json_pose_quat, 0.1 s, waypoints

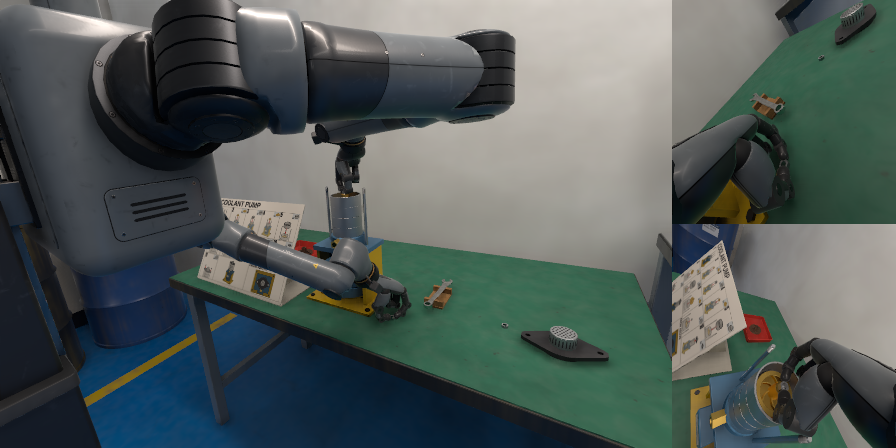R 577 10 302, 0 -2 -100, 71 71 -2, 3, tips 18 33 107, 25 61 108, 6 44 65, -13 42 58. L 523 -147 -1, 1 1 -100, -94 34 -1, 1, tips 17 -33 107, 25 -57 109, 6 -45 63, -14 -42 57. Base. Camera -94 -499 456, 74 61 -27, 62 -78 -8
{"right": {"position": [0.577, 0.010, 0.302], "rotation": [0.003, 0.383, 0.923, -0.010], "gripper": 0.003, "thumb": [0.018, 0.033, 0.107], "index": [0.025, 0.061, 0.108], "middle": [0.006, 0.044, 0.065], "ring": [-0.013, 0.042, 0.058]}, "left": {"position": [0.523, -0.147, -0.001], "rotation": [0.006, -0.576, 0.817, 0.000], "gripper": 0.001, "thumb": [0.017, -0.033, 0.107], "index": [0.025, -0.057, 0.109], "middle": [0.006, -0.045, 0.063], "ring": [-0.014, -0.042, 0.057]}, "base": [0.000, 0.000, 0.000]}

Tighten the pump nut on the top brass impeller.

{"right": {"position": [0.578, 0.011, 0.304], "rotation": [0.000, 0.196, 0.981, -0.005], "ring": [-0.014, 0.042, 0.058]}, "left": {"position": [0.523, -0.147, -0.003], "rotation": [0.006, -0.576, 0.817, 0.001], "gripper": 0.000, "thumb": [0.019, -0.040, 0.105], "index": [0.025, -0.050, 0.105], "ring": [-0.013, -0.042, 0.057]}}
